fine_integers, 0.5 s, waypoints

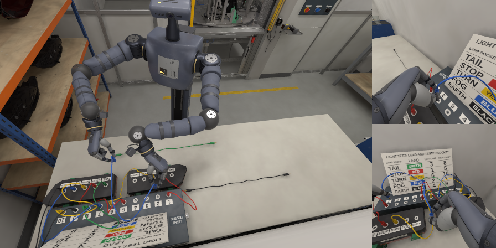R 659 -38 210, 0 60 -80, 100 0 -1, 1, tips 13 36 124, 16 59 126, 7 45 63, -10 43 56, -22 41 52. L 692 191 198, 60 8 -80, 14 -99 0, 2, tips 14 -35 125, 16 -57 126, 6 -45 63, -10 -43 56, -22 -42 51. Base. Camera 869 345 908, -59 -16 -79, -34 94 6
65930,-3793,21039,-18519,-18459,-6139,97,1331,3610,12414,1604,5887,12593,695,4527,6346,-1018,4293,5636,-2227,4119,5168,69171,19149,19769,-29340,-2074,-9804,168,1403,-3454,12451,1578,-5748,12597,645,-4497,6298,-1005,-4265,5621,-2185,-4176,5084,0,0,0

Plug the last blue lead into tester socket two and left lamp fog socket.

67654,-2784,18266,-18524,-18437,-6165,0,1410,4471,12140,1749,4968,12303,692,4527,6358,-1067,4225,5599,-2122,4125,5153,70608,20040,13941,-29354,-2082,-9819,0,1622,-4694,12043,1780,-4659,12196,641,-4501,6294,-1021,-4347,5564,-2211,-4179,5046,2,0,-2
